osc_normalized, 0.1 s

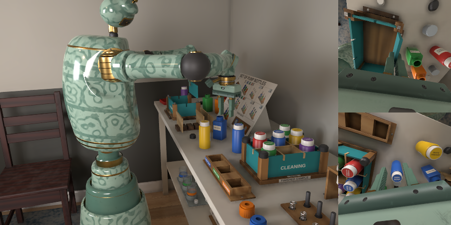R 498 -215 992, 0 0 -100, -50 86 0, 40. L 538 533 981, 0 0 -100, 100 0 0, 5. Base. Camera 80 -1315 1325, 16 95 -27, 98 -17 -4

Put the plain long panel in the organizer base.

[0.000, 0.000, 0.000, 0.000, 0.000, 0.000, 0.27, 0.000, 0.000, 0.000, 0.000, 0.000, 0.000, 1.00, 0.000, 0.000, 0.000]
